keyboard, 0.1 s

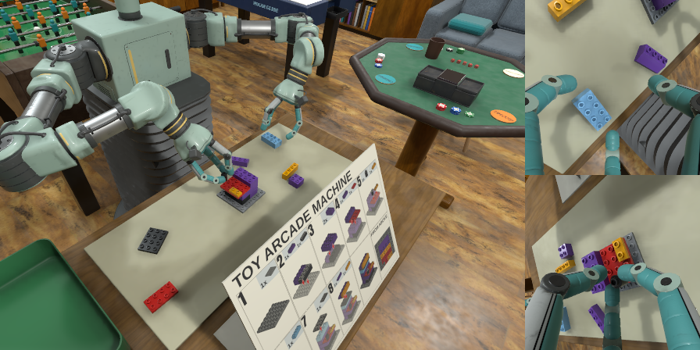R -71 551 577, 63 77 -9, -76 64 12, 15, tips 0 -15 147, 14 7 147, -14 8 147. L 62 570 806, -37 85 -37, -60 -52 -61, 87, tips 0 52 147, 45 -26 147, -45 -26 147. Base. Camera 656, 3 69 72, 100 -5 0

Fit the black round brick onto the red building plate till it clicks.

R> f6 x15
